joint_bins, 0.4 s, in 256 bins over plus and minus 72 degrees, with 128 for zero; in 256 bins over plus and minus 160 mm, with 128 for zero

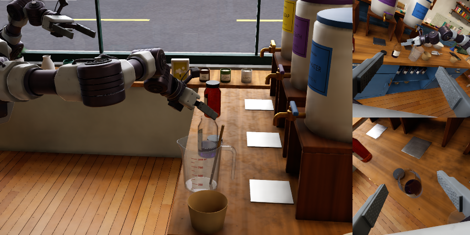R joints 119 72 -120 110 -44 -21 -60, 613 -408 178, 75 1 -66, 2 -100 0, 98. L joints 67 48 -23 135 -61 7 -61, 443 42 373, 31 -92 -24, -92 -36 18, 104. Torso joints 729. Camera -244 -1384 719, 56 73 -40, 79 -62 -2

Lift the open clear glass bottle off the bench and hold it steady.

126 126 128 128 132 127 126 239 128 128 128 128 128 128 128 255 128
